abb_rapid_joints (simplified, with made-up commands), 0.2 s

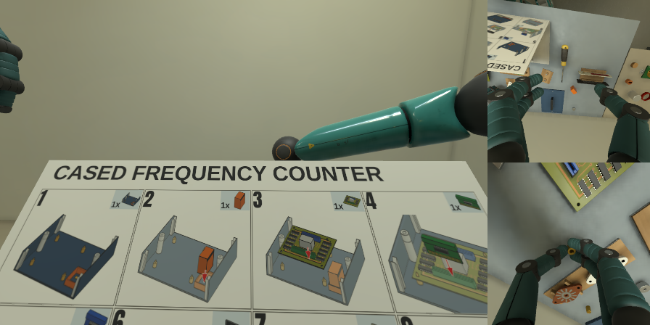R joints 79 54 -78 80 -92 76 101, 533 -238 32, 0 0 -100, -52 86 0, 0, tips 0 -9 145, 12 7 146, -12 9 147. L joints 124 70 -93 99 -61 92 127, 438 212 332, 0 1 -100, 26 97 1, 79, tips 0 49 145, 12 -47 147, -12 -47 147. Torso joints 482. Base. Camera 196 -27 281, 95 -29 -11, -29 -96 0
T_ROB_R: MoveAbsJ [79.2,53.6,-77.9,79.5,-92.2,76.1,101.3], v10, fine, tool0;
T_ROB_R: g_MoveTo 0.0;
T_ROB_R: Set_thumb [0.0,-9.0,144.7];
T_ROB_R: Set_index [11.5,6.5,146.1];
T_ROB_R: Set_middle [-11.5,8.8,146.6];
T_ROB_L: MoveAbsJ [123.7,70.4,-92.8,98.9,-61.1,92.0,126.9], v10, fine, tool0;
T_ROB_L: g_MoveTo 79.0;
T_ROB_L: Set_thumb [0.0,48.8,145.4];
T_ROB_L: Set_index [11.5,-47.3,147.0];
T_ROB_L: Set_middle [-11.5,-47.3,147.0];
Set_torso [482.2];
Set_base [0.0,0.0,0.0];

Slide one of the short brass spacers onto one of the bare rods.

T_ROB_R: MoveAbsJ [82.2,55.7,-76.5,81.5,-90.0,79.8,101.8], v200, fine, tool0;
T_ROB_R: Set_thumb [0.0,-3.7,142.3];
T_ROB_R: Set_index [11.5,4.5,144.9];
T_ROB_R: Set_middle [-11.5,2.2,143.7];
T_ROB_L: g_MoveTo 79.7;
T_ROB_L: Set_thumb [0.0,49.1,145.3];
T_ROB_L: Set_index [11.5,-47.7,147.0];
T_ROB_L: Set_middle [-11.5,-47.7,147.0];
Set_base [0.0,0.1,0.0];
